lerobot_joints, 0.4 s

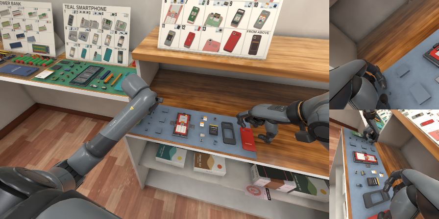R joints 30 57 -23 130 71 -76 5, 504 -124 108, 0 0 -100, 59 81 0, 25, tips 17 18 107, 27 75 109, 6 44 75, -13 40 66. L joints 11 32 -12 120 18 -92 35, 543 274 15, -6 -1 -100, -99 -15 6, 1, tips 17 -34 107, 25 -58 109, 6 -44 75, -13 -41 66. Torso joints 531. Base. Camera 125 32 506, 65 27 -71, 39 -92 0
{"right_j1.pos": 30.3, "right_j2.pos": 57.0, "right_j3.pos": -23.1, "right_j4.pos": 129.6, "right_j5.pos": 70.7, "right_j6.pos": -76.4, "right_j7.pos": 5.3, "right_grip.pos": 26, "right_thumb_x.pos": 16.9, "right_thumb_y.pos": 17.5, "right_thumb_z.pos": 107.5, "right_index_x.pos": 26.6, "right_index_y.pos": 75.1, "right_index_z.pos": 108.9, "right_middle_x.pos": 5.6, "right_middle_y.pos": 43.7, "right_middle_z.pos": 74.9, "right_ring_x.pos": -13.1, "right_ring_y.pos": 40.2, "right_ring_z.pos": 66.4, "left_j1.pos": 10.5, "left_j2.pos": 31.9, "left_j3.pos": -11.5, "left_j4.pos": 120.4, "left_j5.pos": 17.8, "left_j6.pos": -91.8, "left_j7.pos": 34.6, "left_grip.pos": 1, "left_thumb_x.pos": 17.3, "left_thumb_y.pos": -33.9, "left_thumb_z.pos": 107.4, "left_index_x.pos": 25.0, "left_index_y.pos": -58.5, "left_index_z.pos": 109.2, "left_middle_x.pos": 5.6, "left_middle_y.pos": -43.6, "left_middle_z.pos": 74.6, "left_ring_x.pos": -13.1, "left_ring_y.pos": -40.5, "left_ring_z.pos": 66.4, "t1.pos": 531.0, "forward.pos": 0.0, "left.pos": 0.0, "turn_left.pos": 0.0}

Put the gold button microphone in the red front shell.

{"right_j1.pos": 30.3, "right_j2.pos": 57.0, "right_j3.pos": -23.1, "right_j4.pos": 129.7, "right_j5.pos": 70.7, "right_j6.pos": -76.4, "right_j7.pos": 5.3, "right_grip.pos": 27, "right_thumb_x.pos": 17.0, "right_thumb_y.pos": 17.6, "right_thumb_z.pos": 108.3, "right_index_x.pos": 26.1, "right_index_y.pos": 75.2, "right_index_z.pos": 108.9, "right_middle_x.pos": 5.6, "right_middle_y.pos": 43.8, "right_middle_z.pos": 74.5, "right_ring_x.pos": -13.1, "right_ring_y.pos": 40.2, "right_ring_z.pos": 66.5, "left_j1.pos": 8.0, "left_j2.pos": 32.4, "left_j3.pos": -10.6, "left_j4.pos": 122.8, "left_j5.pos": 16.8, "left_j6.pos": -90.1, "left_j7.pos": 34.3, "left_grip.pos": 1, "left_thumb_x.pos": 17.4, "left_thumb_y.pos": -34.0, "left_thumb_z.pos": 107.5, "left_index_x.pos": 24.6, "left_index_y.pos": -58.6, "left_index_z.pos": 109.2, "left_middle_x.pos": 5.6, "left_middle_y.pos": -43.6, "left_middle_z.pos": 74.7, "left_ring_x.pos": -13.2, "left_ring_y.pos": -40.5, "left_ring_z.pos": 66.6, "t1.pos": 531.0, "forward.pos": 0.0, "left.pos": 0.0, "turn_left.pos": 0.0}
